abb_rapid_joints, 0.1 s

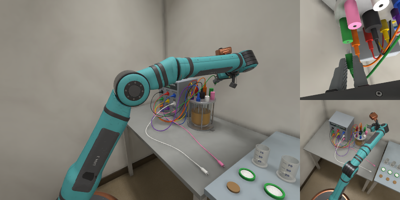R joints -5 28 62 57 85 -87, 929 268 1069, 2 84 -55, -100 1 -1, 12. Base. Camera 345 -469 1251, 19 93 -31, 97 -22 -7
MoveAbsJ [-5.3,27.6,61.7,56.7,84.7,-86.9], vmax, fine, tool0;
g_MoveTo 12.3;
Set_base [0.0,0.0,0.0];

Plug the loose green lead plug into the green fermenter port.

MoveAbsJ [-6.9,27.8,62.9,59.4,82.1,-86.5], vmax, fine, tool0;
g_MoveTo 0.3;
Set_base [0.1,0.1,0.0];
